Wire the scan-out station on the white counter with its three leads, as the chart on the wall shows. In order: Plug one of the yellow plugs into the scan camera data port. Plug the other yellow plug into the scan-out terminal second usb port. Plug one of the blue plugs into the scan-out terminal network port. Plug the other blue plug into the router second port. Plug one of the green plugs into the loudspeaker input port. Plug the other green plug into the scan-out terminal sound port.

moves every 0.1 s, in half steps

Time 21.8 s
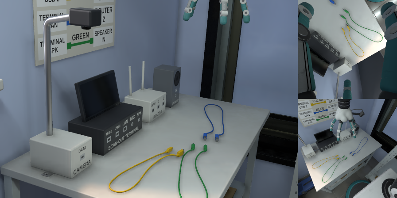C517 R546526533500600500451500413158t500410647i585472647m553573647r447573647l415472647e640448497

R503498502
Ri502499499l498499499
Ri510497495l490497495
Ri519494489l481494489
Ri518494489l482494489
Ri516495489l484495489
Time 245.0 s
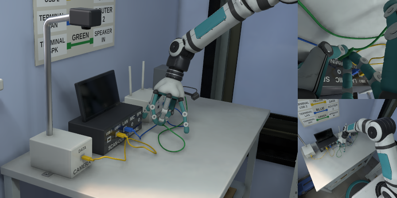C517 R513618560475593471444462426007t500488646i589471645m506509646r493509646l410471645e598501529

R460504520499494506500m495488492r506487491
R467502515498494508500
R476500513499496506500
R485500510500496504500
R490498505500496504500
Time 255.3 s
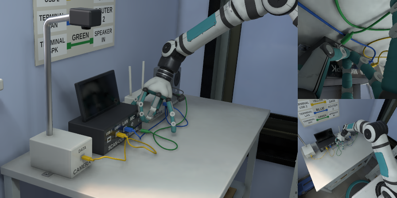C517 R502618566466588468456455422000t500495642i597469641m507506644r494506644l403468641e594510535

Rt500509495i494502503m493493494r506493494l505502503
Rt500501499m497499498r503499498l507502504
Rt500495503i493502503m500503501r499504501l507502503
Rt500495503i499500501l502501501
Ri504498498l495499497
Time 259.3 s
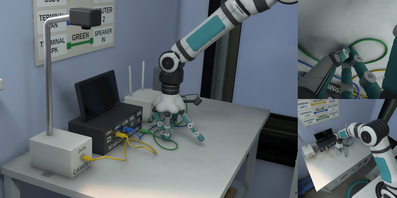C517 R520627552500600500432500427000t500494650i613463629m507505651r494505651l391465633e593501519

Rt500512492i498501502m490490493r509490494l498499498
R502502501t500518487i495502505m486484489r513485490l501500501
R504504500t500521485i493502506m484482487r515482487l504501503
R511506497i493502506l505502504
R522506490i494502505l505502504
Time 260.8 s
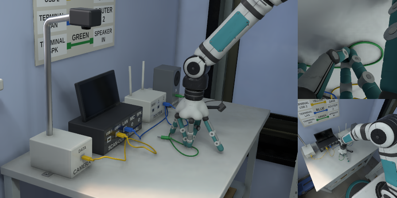C517 R537627541499600501432500427000t500495648i600468640m505503650r493502650l408470644e603490513

Rl501501500
hold
hold
R510498499t500519487m486485489r515485489
R512486503t500509493i504499497m492493494r508494495l492497495
R516464512t500493499i508498494m501506499r500506497l487495492
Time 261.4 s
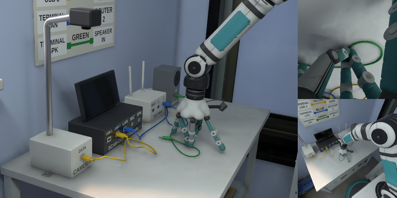C517 R539626541500600500432500427000t500494648i600467640m506503650r494502650l408470644e604489513

R520442521t500487499m506513498r495512497l480493486
R527432528t500487500i506498495m505512498r495513498
R533432531t500492500i504498496m505511500r494514501
R526448527i504498497m503505499r498506500
R517466518i504498496
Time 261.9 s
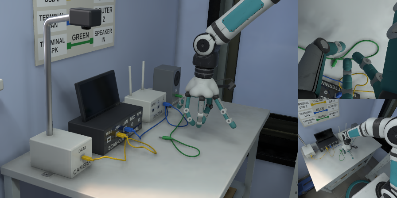C517 R545610548499600500432499427022t500481647i607465635m511515648r488516648l388464630e615482511

R508484510l499500499
R503494502i505499496
hold
hold
R489504503500498500500t500499500m501501500r499501500
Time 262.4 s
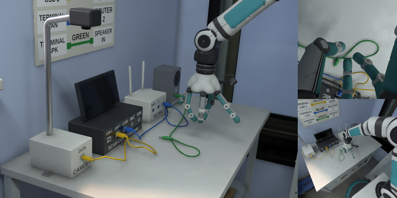C517 R546608549500600500432500427022t500481647i613464629m511515647r489516647l387463629e616482511

R471510506t500497500m502503500r498502500
R446520508500496500500
R425528509500494500500m501502500
R417536511500492500500
R418540512
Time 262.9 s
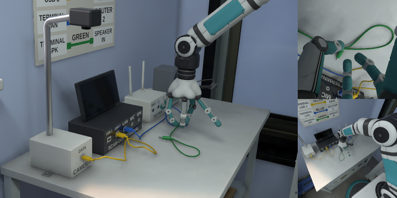C517 R529615551501600500436500423028t500478647i613464629m513518647r487517647l387463629e603491516

R436544510501496503500
R457546509501496503500
R475540506
R489530503
R499518502
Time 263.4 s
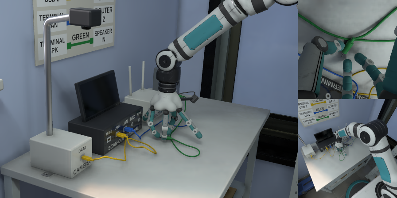C517 R518626553500600500438500422028t500478647i613464629m513518647r487518647l387463629e592502519

R502510501
R504504500
R508500498500498500500
R511498497500494500500
R514498497500490500500
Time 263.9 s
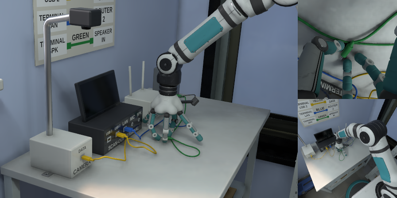C517 R518628553500600500439500421028t500478647i613464629m513518647r487517647l387463629e592502519

R515498498500486500500
R515498498500484500500r500501500
R510498499500490500500
hold
hold
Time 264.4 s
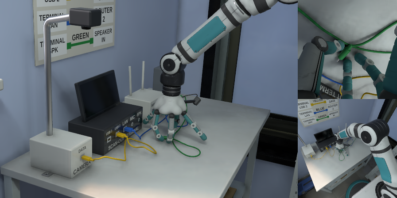C517 R521628552500600500447500415028t500478647i613464629m513518647r487518647l387463629e593501519

hold
R506498501
R509498501
R507498500
hold
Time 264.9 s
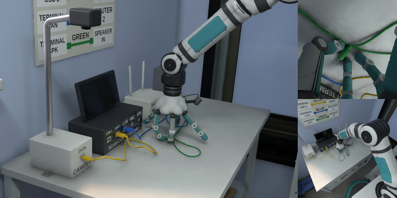C517 R522628552500600500447500415028t500478647i613464629m513518647r487518647l387463629e593500519

hold
hold
hold
R505498499
R510498499
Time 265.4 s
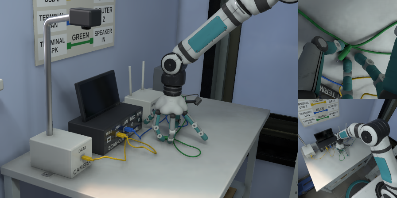C517 R522628552500600500447500415028t500478647i613464629m513518647r487518647l387463629e594500519

hold
R504498500
hold
hold
hold
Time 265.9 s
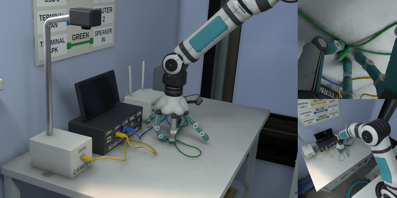C517 R523628552500600500447500415028t500478647i613464629m513518647r487518647l387463629e594500519

hold
hold
R502502501
R501506503t500502500m499498500r501498500
R501506503t500505500m497496500r503496500
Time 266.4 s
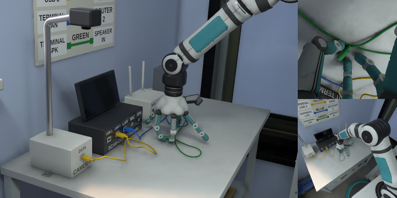C517 R522628552500600500447500415027t500478647i613464629m513518647r488518647l387463629e594500519

hold
Rt500505500m497496500r502495500
Rt500505500m497496500r502495500
Rt500505500m497496500r502496500
Rt500499500m497496500r503496500
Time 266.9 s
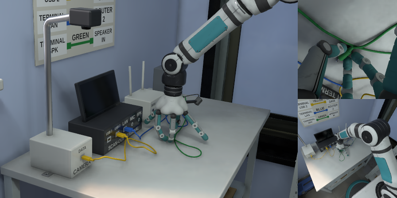C517 R522628552500600500447500415014t500485647i613464629m509512647r492512647l387463629e593500519

Rm497496500r499500500
Rm497496500
Rt500499500m497496500
Rt500503499m499499499r502498499
Rt500510495i497501503m496495496r506492495l504501503
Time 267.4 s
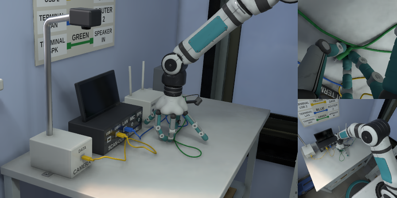C517 R522628552500600500447500415011t500483647i613464629m506508647r491512647l387463629e593500519

Rt500516491i494502505m493491492r509488492l506502505
Rt500516490m492488491r509488491l506502505
Rt500515491i494502505l506502505
Ri494502505l506502505
Ri494502505l506502504
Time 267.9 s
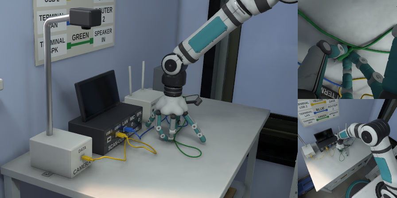C517 R522628552500600500447500415006t500486645i605466636m505507645r493509645l396466636e593500519

Ri494502504l506502504
Rt500514492i494502504l506502504
Ri495501503l507502504
Ri494501503l507502504
Rl507502504
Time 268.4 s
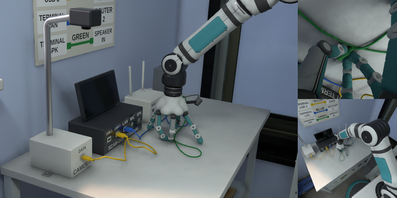C517 R522628552500600500447500415006t500487645i597468642m505507645r493509645l405469642e593500519

R504500500i496501502l506502503
R504494500i496502502
R503480502499500502500
R502466504495500504500
R503460507489504507500i498501501
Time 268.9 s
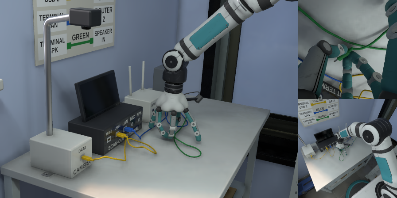C517 R522624552499600499447498415006t500486645i591471644m505507645r493509645l411471645e595498519

R502458513480508514500
R498466520473510521500
R493476524469512524500
R482488526472510523500
R472498527480506518500
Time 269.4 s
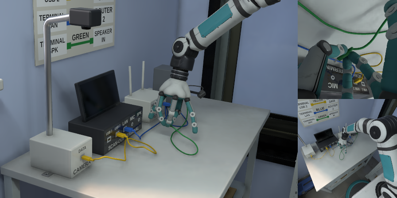C517 R519617557480595477443470424006t500486645i590471645m505507645r493509645l411471645e601497526

R464506525488502512500
R459508522493498508500
R462504517497496505500
R467502515497494505500m493488492
R474500512497492505500
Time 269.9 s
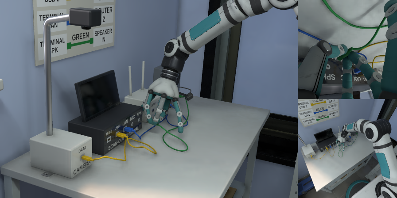C517 R508618562474592469447460425006t500486645i590471645m506507646r493509645l411471645e595506532

R482500510497492505500
R489498507497494505500
R495498504
hold
R500498500
hold
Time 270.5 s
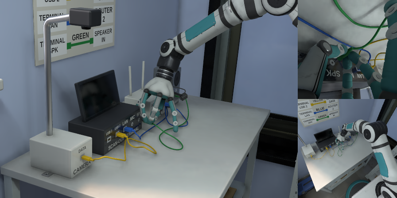C517 R505619564473590466451457424006t500486646i590471645m506507646r494509645l411470645e593510534

hold
hold
R502500501
R500500500
R497500501500498500500
hold
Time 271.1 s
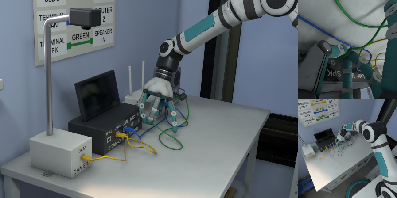C517 R504619564473590466452457424006t500486646i590471645m506507646r494509645l411470645e593510534

R499498502
R497498501
R497498501
R499498502
hold
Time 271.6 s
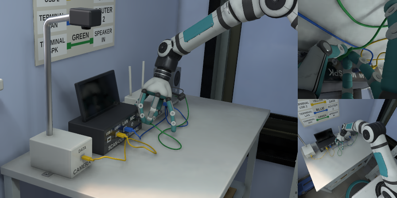C517 R503619565473590466452457424006t500486646i590471645m506507646r494509645l411470645e592511534

hold
hold
R500496500
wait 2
R502496501501500503500
R499496502500500504500
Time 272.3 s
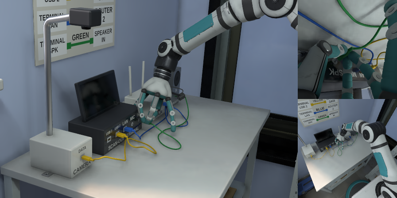C517 R503619565473590466452457424006t500486646i590471645m506507646r494509645l411470645e593511534

R499496502500498504500m494488492r508489492
hold
hold
hold
R499498502501500503500
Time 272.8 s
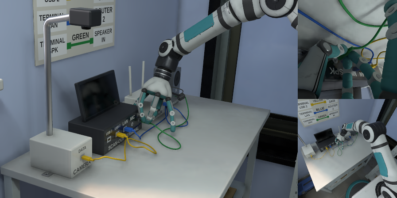C517 R503619565472590466453456423006t500486646i590471645m506507646r494508644l411470645e593511535

Rr506490493
R499496502500500504500
R496496502501498505500
hold
R497498501501500503500
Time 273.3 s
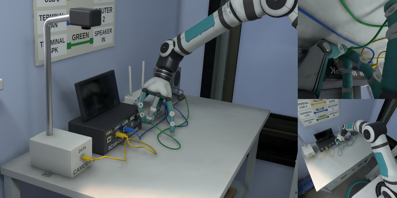C517 R503619565469589466454455423006t500486646i590471645m507506646r495507644l411470645e593511535

hold
R499496502t501515491m492488491r505491494
hold
hold
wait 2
R501496503
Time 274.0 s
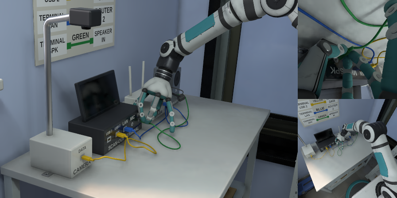C517 R503619565469589466454455423006t500486646i590471645m507506646r495507644l411470645e593511535

R501494503t501515491r505492494
Rt501515491
Rt501515491
Rt501514491m492489491r506491493
Rt501514491
Rt502514491
Rt502514491
Rt502514491
Rt502514492m491489492r506491494
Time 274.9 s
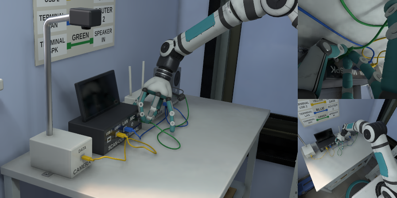C517 R503618565469589466454455423005t500486645i590471645m507506646r495507644l411470645e593511535

Rt502514492
R499496502t502514492
Rt502514491m491489491
R496496502t502515491
Rt502514491
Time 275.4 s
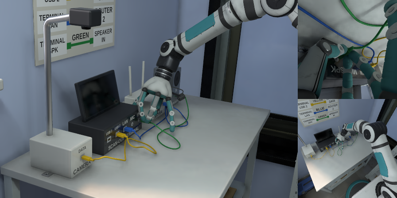C517 R502618565469589466454455423005t500486645i590471645m507506646r495507644l411470645e593511535

Rt502514491m490490491
Rt502514491
Rt502514492r506491493
Rt502514492
Rt502514492
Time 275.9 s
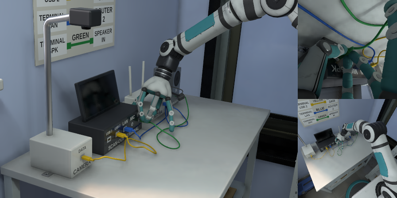C517 R502618566469589466455455423005t500486645i590471645m507507646r495507644l411470645e593511535

Rt502514492
R503498499t502514492m490490491
Rt502514492
Rt502514492m490490491r507491493
Rt502513492r507491492
Rt502513492
Rt502513492
Rt502513492m490490491
hold
Rm491491492
Rt500506497m496495497r503495497
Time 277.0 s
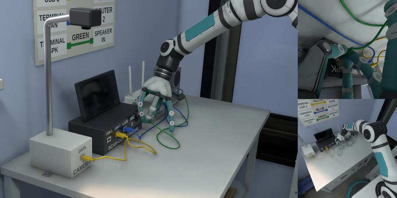C517 R502618565468589467455455423005t500486645i590471645m506507646r495508644l411470645e593511535

Rt500499500m501500500r499500500
Rm502500500r498501500
Rm502501500
Rt500500499m501501499r498501500
Rt500499499m501502499r497502500
Rt500497500m501503500r496504501
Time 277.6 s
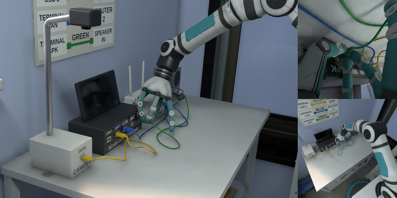C517 R502618565468589467455455423009t500484646i590471645m509508646r495508643l411470645e593511535

Rt500497500r495505501
Rt500499500r495505502
Rt500501500r495505502l500499500
Rt500502500m499500500r495504503l500499500
Rr495504503l501500500
Rr494503503l500501500
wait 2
R502494501
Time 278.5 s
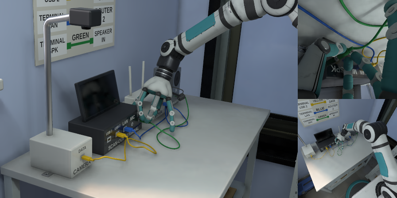C517 R503618565468589466455455423014t500483646i590471645m509511646r493512644l411470645e593510535

R505488503500500500500r494502503
R521480501r494502502
R541472494r495501501
R560468485502500501500t500499500i509497495m501503500r500501500l491497496
R574470474503498502500t500499501i515495491m502503500r502500500l487496493
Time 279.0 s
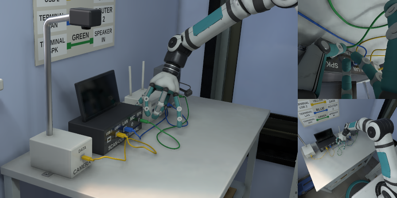C517 R510613564468589467455455423017t500483646i591471644m509511646r487514646l409470644e599502532

R570476472512494503500t500497501i518494488m503505500r501502500l487496492
R557484476526490507500t500497501i514495490l487496491
R534492478540484510500i509497493l489496491
R514498485551478512500i505498496l492497493
R502500489557472513500i502499498l496499496
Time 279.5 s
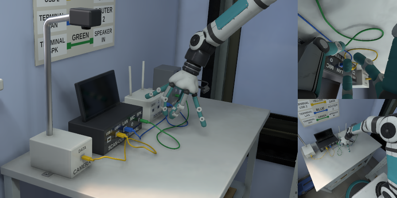C517 R522610559463592490468477408024t500480647i611464631m512516646r488516646l391464633e611487520

R499502490559470514500
R499502490561468515500i501500499l496499496
R498504492561468515500i502500498
R498504492559468514500
R500506493558466516500
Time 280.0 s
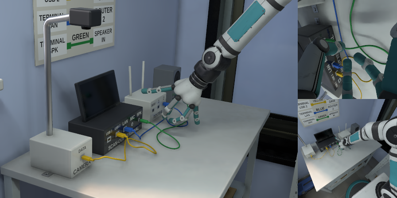C517 R521611557448581527498530405024t500480647i611464631m512516646r488516646l392465633e614483511

R500506496558466516500i503499497
R499506495558468516500
R499506495559468519500
R499506495558468521500
R496508495555470521500
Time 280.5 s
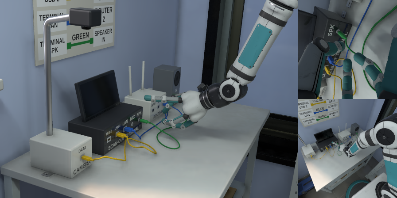C517 R519612556425550543516577438024t500480647i612464630m512516646r488516646l392465633e606488512

R491510499549474523500
R485516505540482519500
R477520512528488515500
R473524514517492510500
R473524514
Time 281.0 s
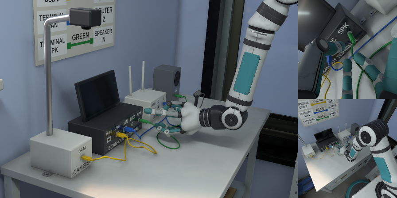C517 R513616557413524542511594469024t500480647i612464630m512516646r488516646l392465633e592502520

R478518513501500503500
R488510509
R495504504
hold
hold
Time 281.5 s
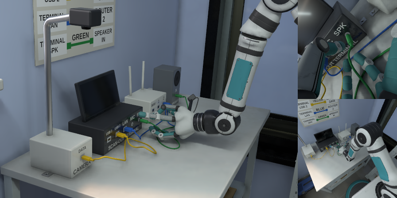C517 R509619559412523542510595469024t500480647i612464630m512516646r488516646l392465633e589506521

R501498503t500501500i501499499m500501501
R493500515m500501500
R487502525t500505497m497497498r502497498l496499497
R486502524t500501500i501500499m499499500r500499500l495499496
R487502518t500503499m499498499r501498499l496499497
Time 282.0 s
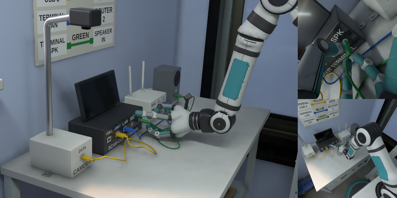C517 R506620563412523542510595469020t500483646i612463630m511515646r489515646l388464630e588508523

R492500509t500507496i498501502m496495497r504495497l501500501
Rt500514492i495502504m493490494r507490494l505501504
Rt500510494i493502506m494493495r506492495l506502505
Ri493502506l506502505
Rt500509495i496501503m494492494r506492495l506502505
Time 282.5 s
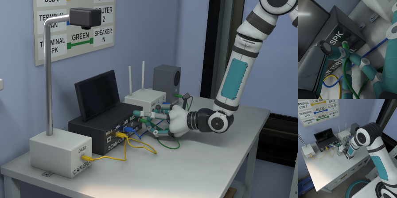C517 R505620564412523542510595469004t500493640i603466637m507509642r493508642l394466635e588508523

Rt500510494i497501502m493491494r507492494l506502505
Ri498501502r507492494l506502504
Rt500511493i497501502m493490493r507491493l503501502
Rl502501501
Rt500512492i499500501m492490492r508490492l504501502
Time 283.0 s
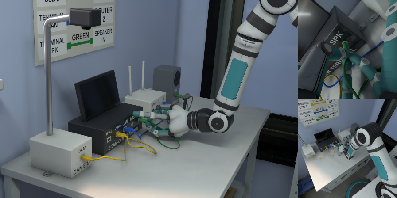C517 R505620564412523542510595469002t500494641i597469642m507509643r493508642l401468640e588508523

Rm492489492
Rt500512491m491489491r509489492l505502503
Rt500513490m491488490r509488491l505502503
R499498502t500514490m490487490
R495496504r510488490
